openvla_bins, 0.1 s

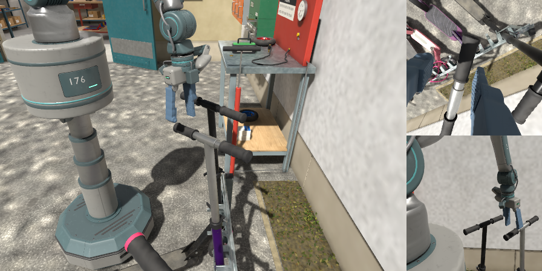R -43 -71 790, 9 88 47, 72 -38 58, 60. Camera 1334, 0 -85 -53

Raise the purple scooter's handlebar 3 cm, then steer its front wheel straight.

129 139 134 128 128 128 170
